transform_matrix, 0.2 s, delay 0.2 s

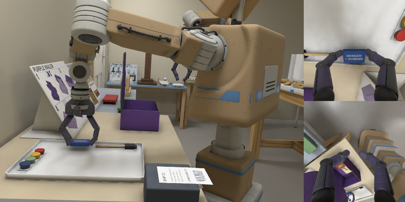R 370 -234 210, 0 0 -100, -100 -5 0, 23, tips 0 -20 146, 0 19 146. L 355 428 33, 0 0 -100, 68 73 0, 54, tips 0 35 146, 0 -36 146. Base. Camera -312 954 346, 58 -79 -19, -80 -60 6
right matrix: 0.053 -0.999 -0.001 0.370 -0.999 -0.053 0.003 -0.234 -0.003 0.001 -1.000 0.210; gripper: 0.023; thumb: 0.000 -0.020 0.146; index: 0.000 0.019 0.146
left matrix: -0.735 0.678 0.004 0.355 0.678 0.735 -0.002 0.428 -0.004 0.002 -1.000 0.033; gripper: 0.054; thumb: 0.000 0.035 0.146; index: 0.000 -0.036 0.146
base: 0.000 0.000 0.000

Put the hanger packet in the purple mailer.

right matrix: 0.053 -0.999 -0.001 0.370 -0.999 -0.053 0.004 -0.235 -0.004 0.001 -1.000 0.211; index: 0.000 0.020 0.146
left matrix: -0.718 0.696 0.000 0.342 0.696 0.718 -0.004 0.356 -0.003 -0.003 -1.000 0.079; gripper: 0.039; thumb: 0.000 0.018 0.142; index: 0.000 -0.011 0.140
